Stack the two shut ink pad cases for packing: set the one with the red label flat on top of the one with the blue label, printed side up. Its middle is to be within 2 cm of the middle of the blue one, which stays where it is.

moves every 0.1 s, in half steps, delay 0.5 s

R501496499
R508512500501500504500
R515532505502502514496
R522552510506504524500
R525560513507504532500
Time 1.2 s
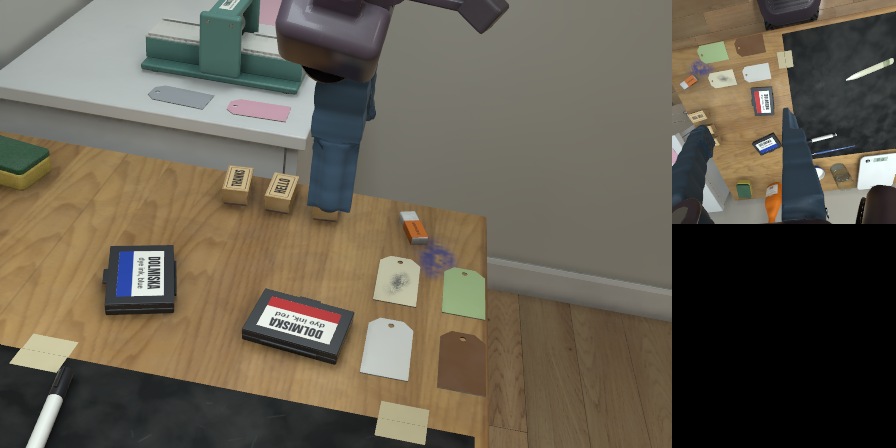C535 R508589387499600500485500401116e553474371

R525564513508504536500
R522564513506504537500
R518562511506504537495
R515556511506504537500
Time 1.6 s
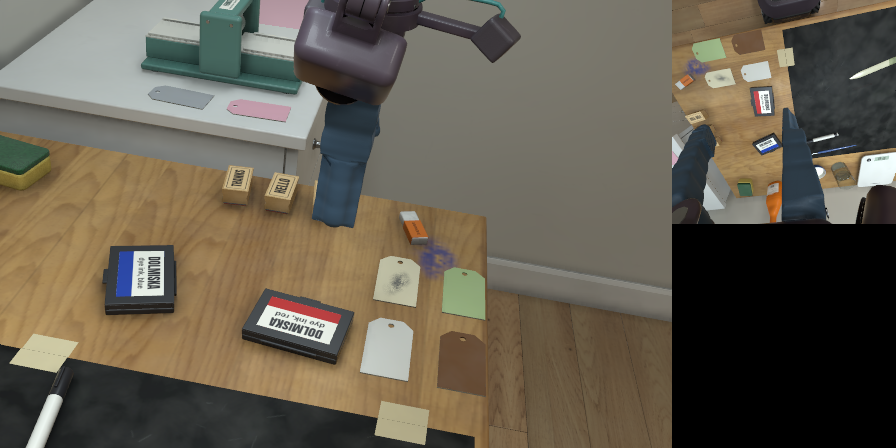C535 R510596388490600502484500401112e557475372

R511552509506504537500
R504550507506504537500
R497544508508504539496
R494538508506504540500
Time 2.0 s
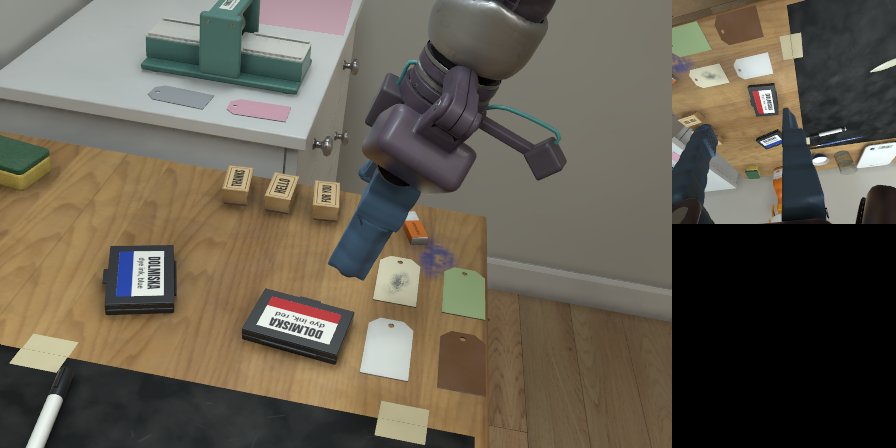C535 R514609390468595507481501402109e564480377

R491532508505504539500
R488528505506504537500
R487520503507504532496
R490512504504504526500
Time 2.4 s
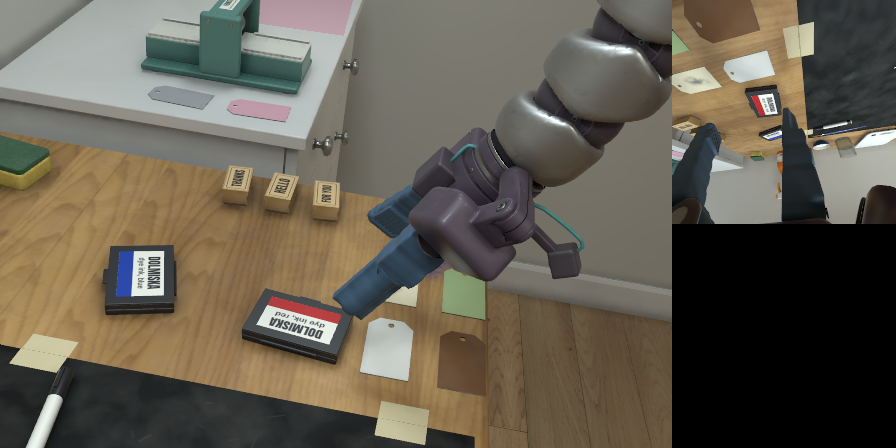C535 R515623393442580514478501402103e569501386

R491504502503502519500e513556521
R497500500
hold
hold
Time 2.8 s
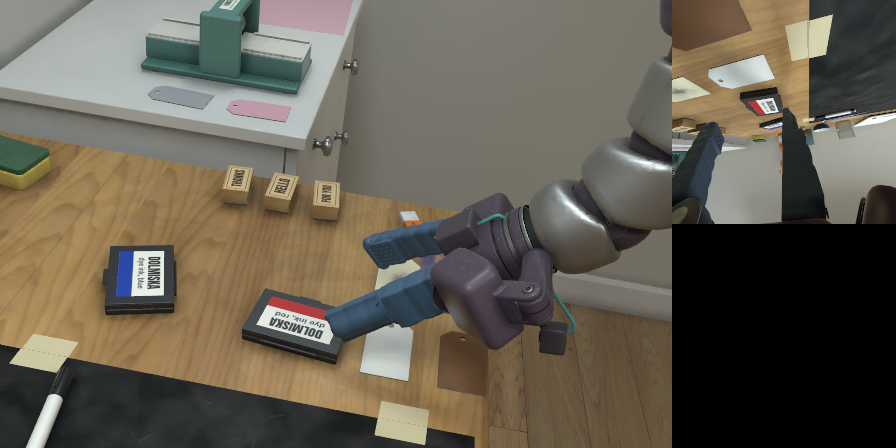C535 R513629394427565518476500403100e571517391

hold
hold
R501494499
hold
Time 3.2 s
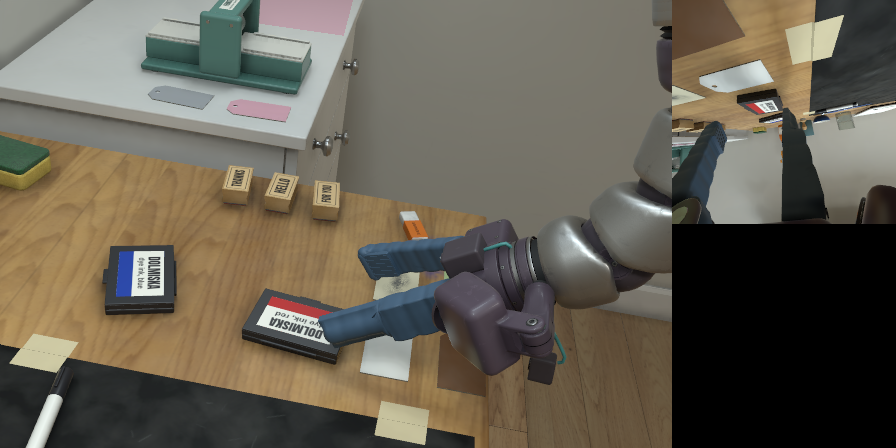C535 R512631395421558521474499403099e573529394

R501494499
hold
hold
R489506502
R474514507
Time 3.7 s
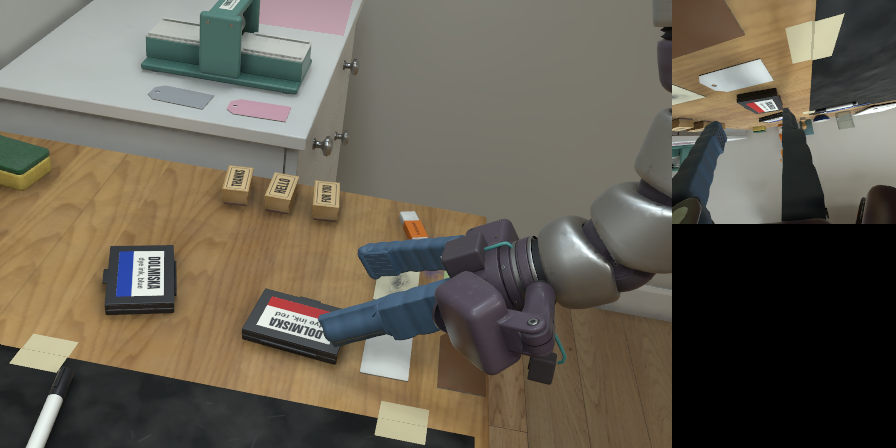C535 R512630395421557521474499403099e573529394

R470520508
R476524506
R483528505
R489526502
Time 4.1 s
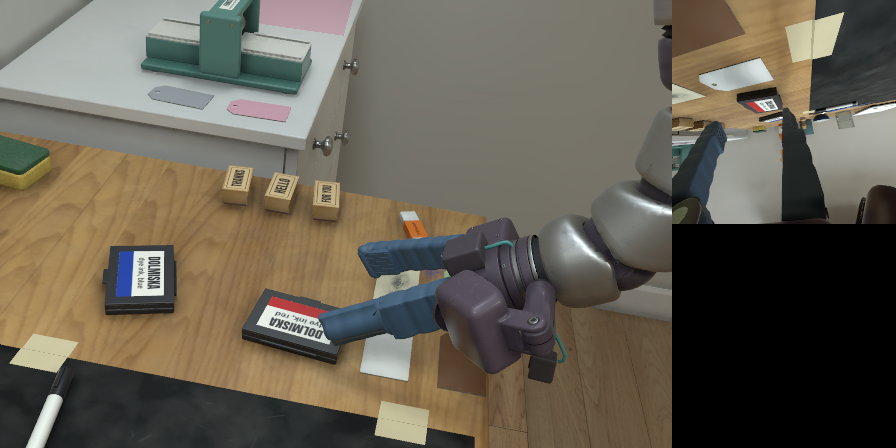C535 R512630395421557521474499403099e573528394

R496518498
R499510499
hold
R501500499
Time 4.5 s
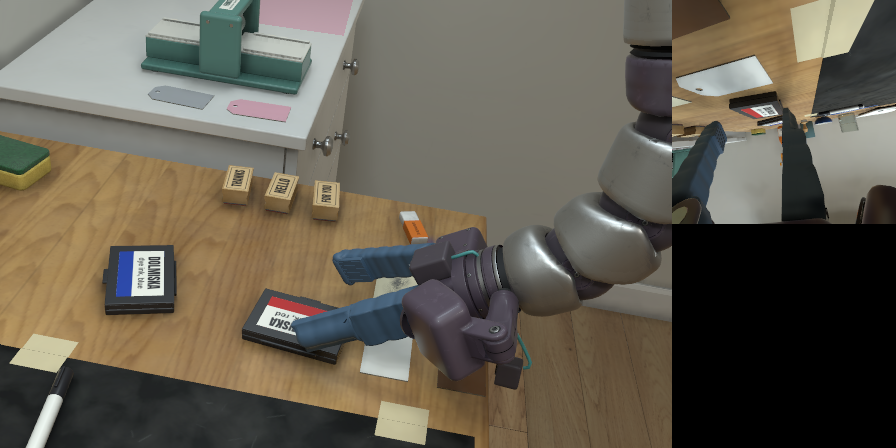C535 R505636398420557520475499403099e569533393

hold
hold
R501498499500500500460
R501498499500500500460
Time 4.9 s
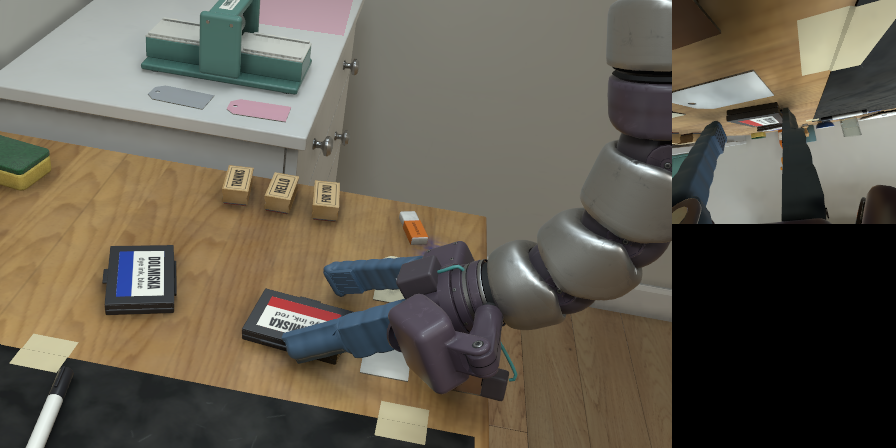C535 R504640398421557520474499403099e567537392

R501498499500500500463
hold
hold
hold
R501494499
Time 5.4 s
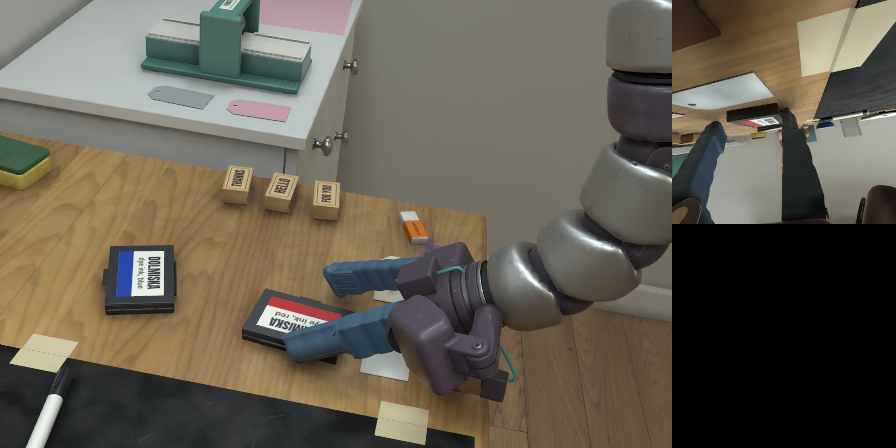C535 R504640398421557521474499403095e567537392

R500478497
R494458500501498499500
R481440506500492500500
R464434513500486500500
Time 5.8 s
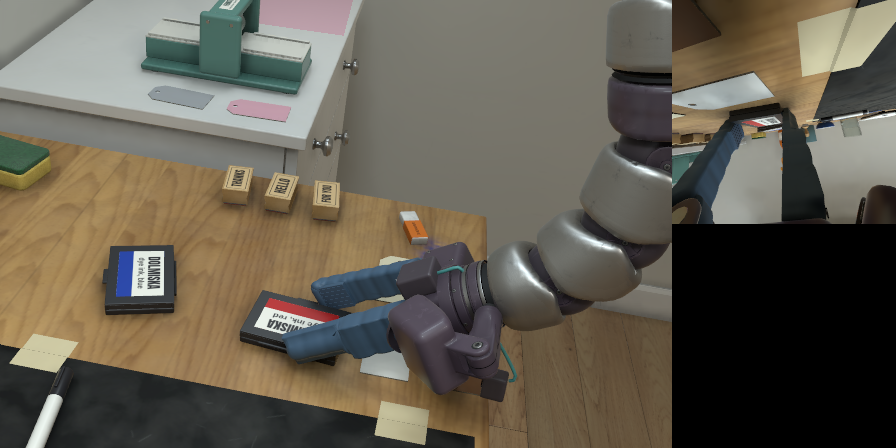C535 R504640398421557521474499403071e567537392

R445446522500480500500
R428464527500476500500
R422482529500476500500
R423490531503480500500
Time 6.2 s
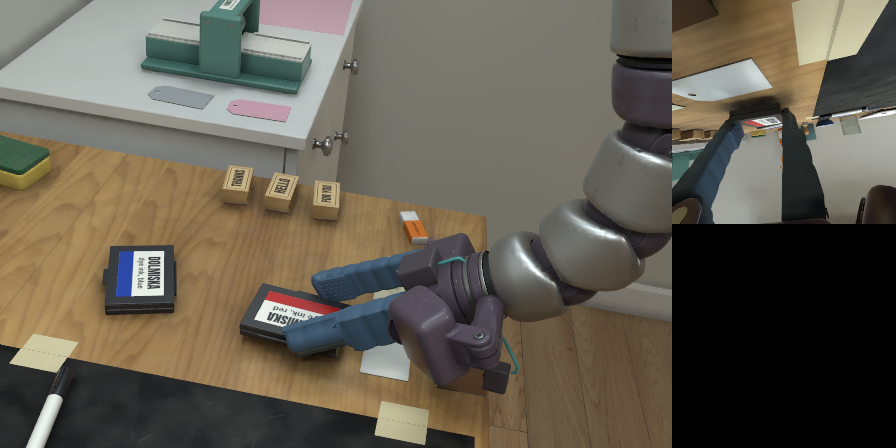C535 R503636398421558521475500403071e567533392

R422496529503484500500
R419500529501484501500
R426508528503484503500
R435510526503484503500
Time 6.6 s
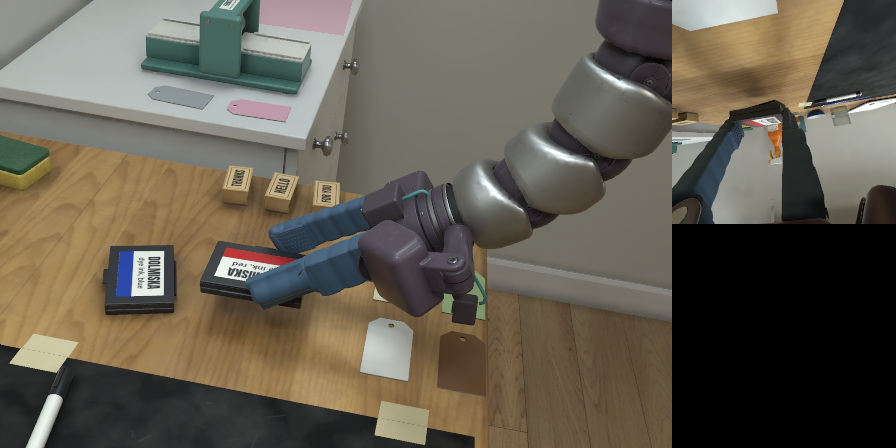C535 R491626402419558508489498401071e566522398

R456514517501488504500
R475510508501492504500
R492506500501496504500
R497500497
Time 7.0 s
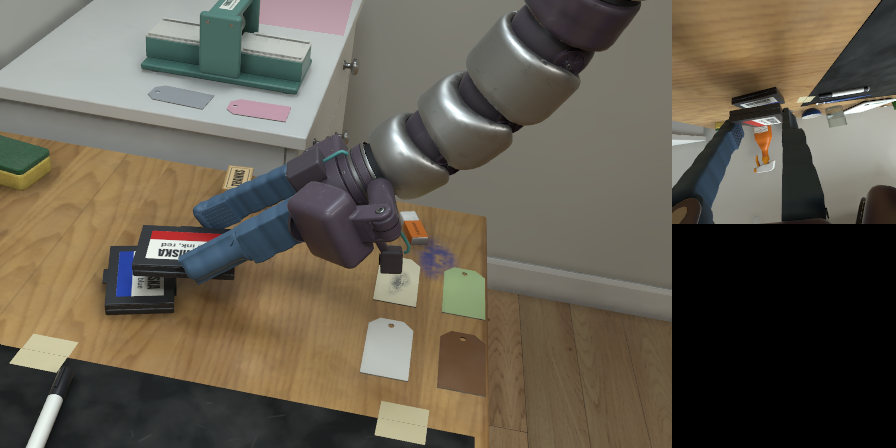C535 R471626411419558492508498400071e559529405

hold
hold
hold
R503496497
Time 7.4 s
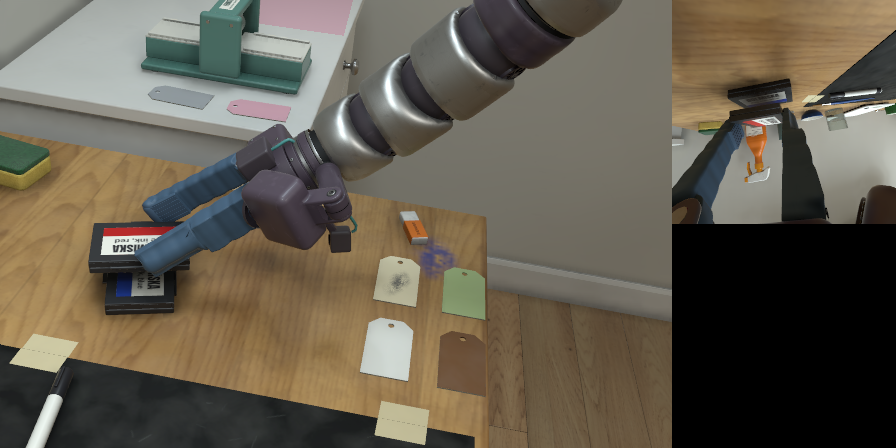C535 R463630414420559485517499402071e558537409

R504502496
R505512493500500503500
R503518492
R505516493
R503512497501500501500
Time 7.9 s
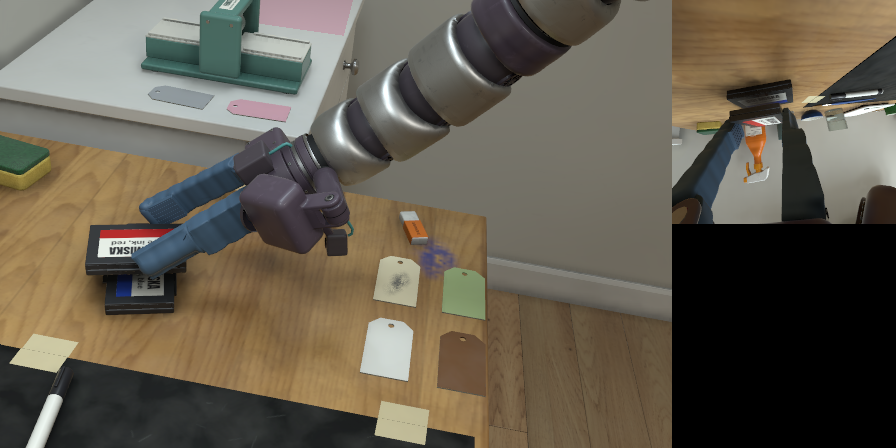C535 R462630414420558485517499402071e558538409

R501506499
R501502499
hold
hold
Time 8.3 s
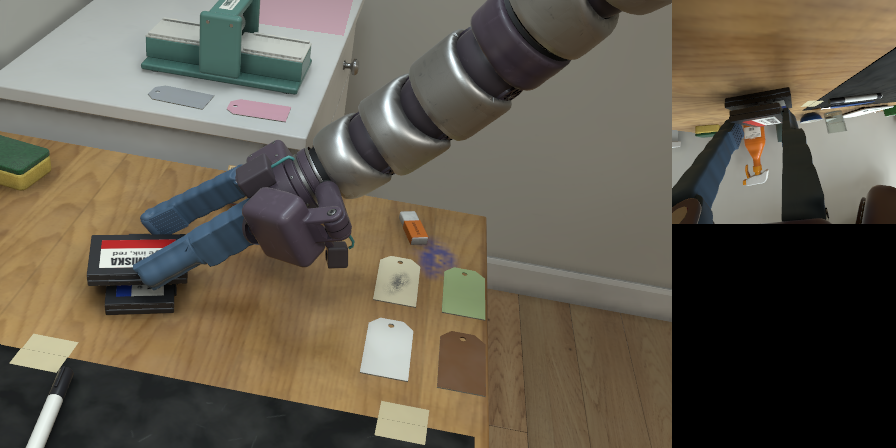C535 R463634413419557485518499402071e559541410

R501498499500500500514
hold
hold
hold
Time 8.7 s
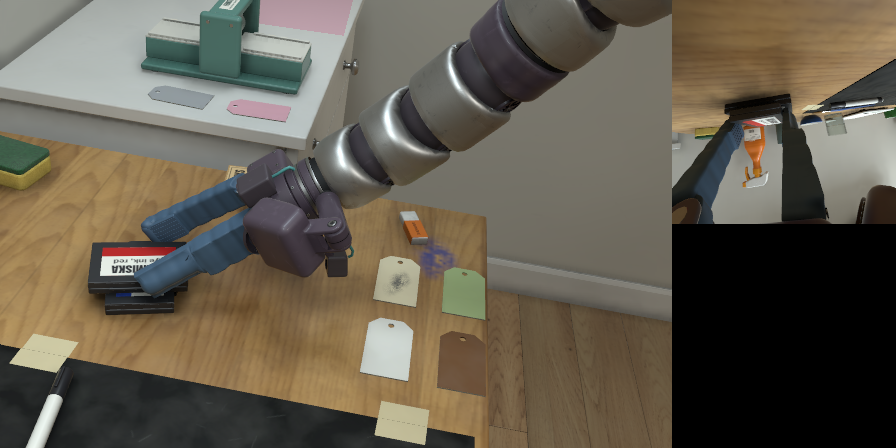C535 R463636413419556485518500402071e559544410

R502494496500500500531
R502488493
R506474492
R510458496
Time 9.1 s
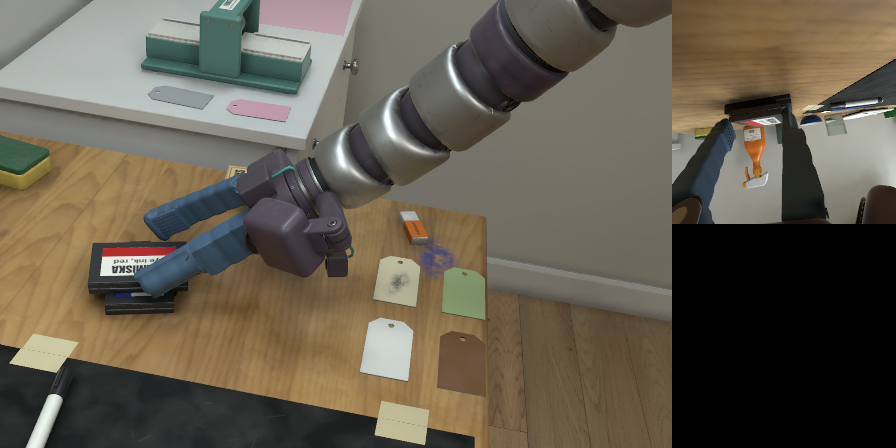C535 R463636413419556485518500402085e559544410

R523444498
R538434504
R549426507
R558432505
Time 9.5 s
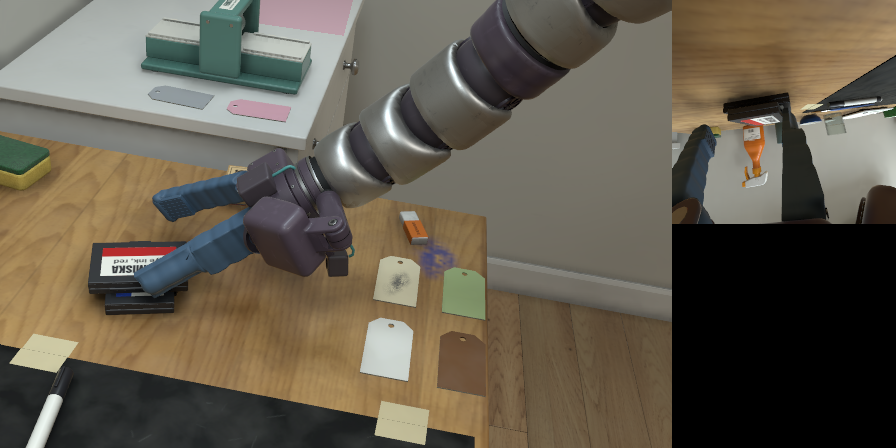C535 R463635412419556485518500402116e559543409

R556442503
R545456503
R533478500
R514488501
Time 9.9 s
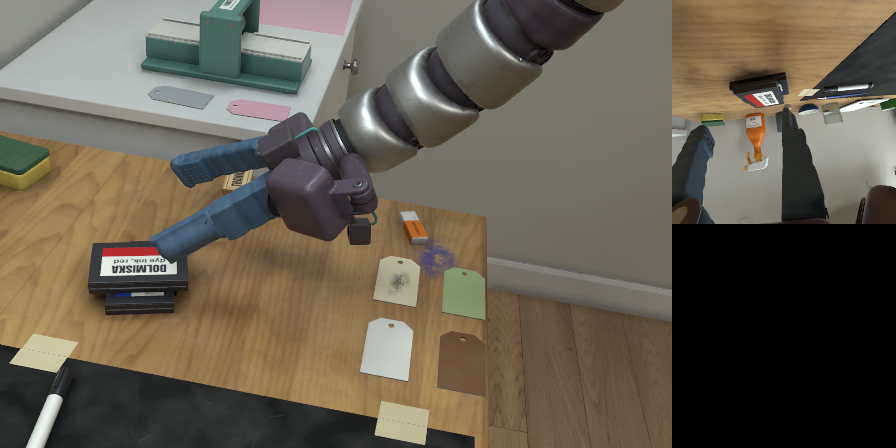C535 R470620414418556487516501401116e562526410

hold
R503496497
hold
hold
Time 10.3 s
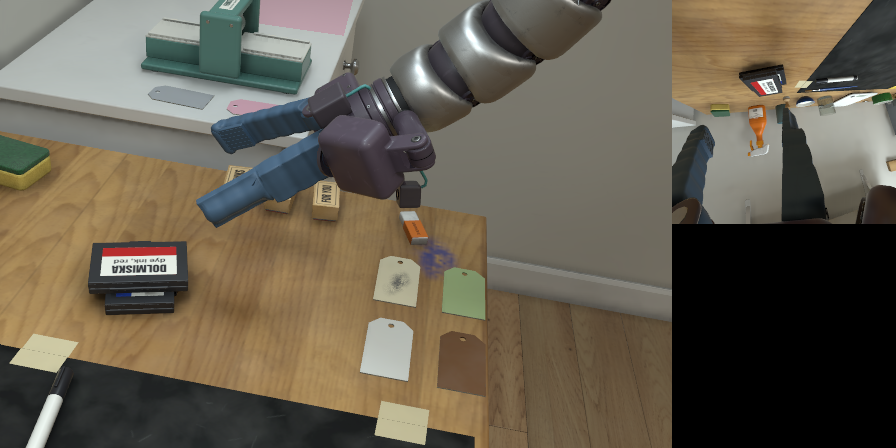C535 R479611415418556486517500401116e568516411

hold
hold
hold
hold
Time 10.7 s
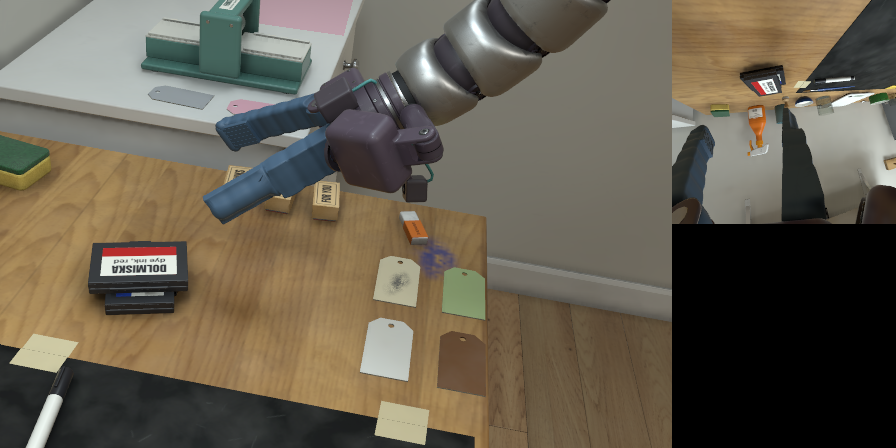C535 R480611415419556485518499402116e569515412

hold
hold
R503496497
hold
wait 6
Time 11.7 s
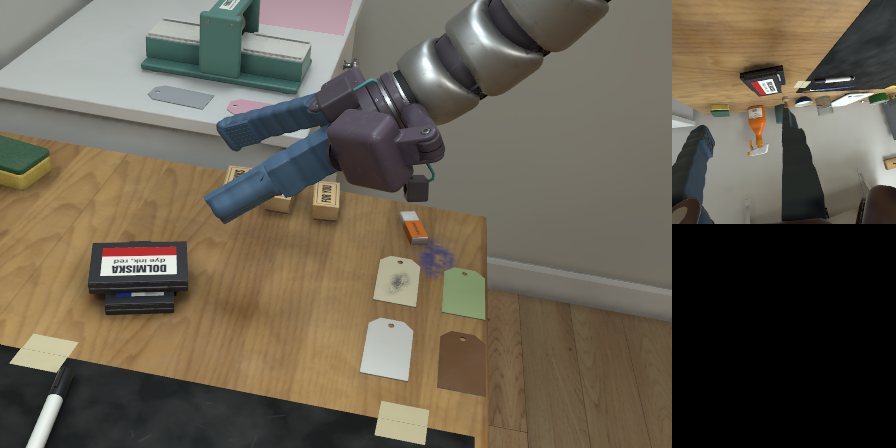C535 R481611415419556485518499402116e569514412

hold
hold
hold
hold
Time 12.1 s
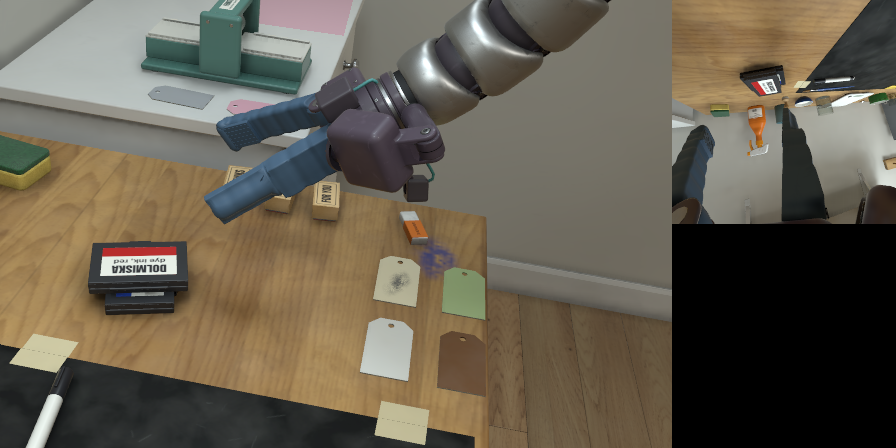C535 R481611415419556485518499402116e569515412

hold
hold
hold
hold
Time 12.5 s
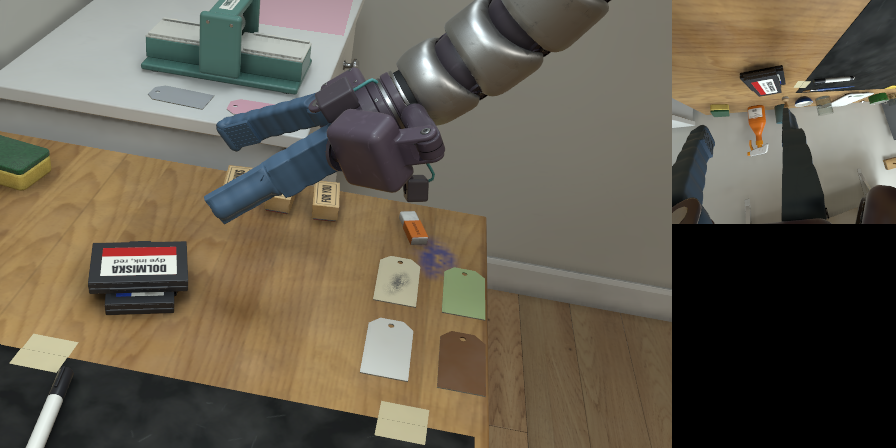C535 R481611415419556485518499402116e569515412

done
